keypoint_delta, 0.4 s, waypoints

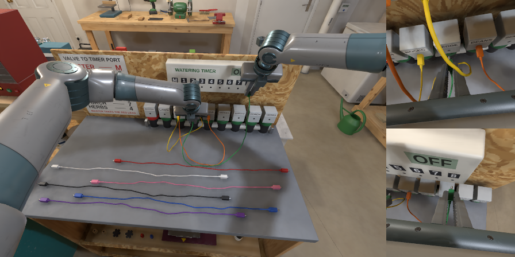R 235 402 629, 4 87 50, 100 0 -8, 13. L -2 553 620, 3 87 50, 100 0 -8, 12. Base. Head 4 44. Camera 670, 0 70 71, 100 0 0

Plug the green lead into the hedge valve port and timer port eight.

R501499518511501499487501501 L502499518489500501513500499 E500500
